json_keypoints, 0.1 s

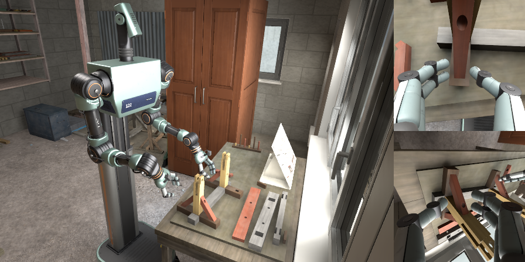R 400 -81 182, 12 57 -81, -26 81 53, 38, tips 0 -28 146, 12 28 147, -12 27 147. L 402 256 88, 59 4 -80, 2 -100 -3, 33, tips 0 26 145, 12 -25 146, -12 -24 146. Base. Camera 1029 -849 915, -50 77 -40, 83 56 3
{"right": {"points": [385.5, -149.1, 280.0, 407.3, -104.2, 167.0, 392.2, -57.0, 197.9], "thumb": [0.0, -28.1, 145.7], "index": [11.5, 27.5, 146.8], "middle": [-11.5, 27.1, 146.6]}, "left": {"points": [331.0, 251.5, 184.7, 402.6, 229.3, 87.3, 401.6, 282.6, 89.0], "thumb": [0.0, 25.9, 144.9], "index": [11.5, -24.7, 146.3], "middle": [-11.5, -24.4, 146.2]}, "base": [0.0, 0.0, 0.000]}

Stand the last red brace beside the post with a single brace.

{"right": {"points": [384.4, -149.3, 280.2, 406.4, -104.5, 167.2, 391.2, -57.1, 198.3], "thumb": [0.0, -28.4, 145.8], "index": [11.5, 28.0, 146.7], "middle": [-11.5, 27.0, 146.5]}, "left": {"points": [323.3, 258.7, 203.8, 390.8, 231.1, 103.4, 389.1, 294.8, 104.9], "thumb": [0.0, 31.2, 144.8], "index": [11.5, -29.3, 146.3], "middle": [-11.5, -30.1, 146.2]}, "base": [0.1, 0.0, 0.000]}
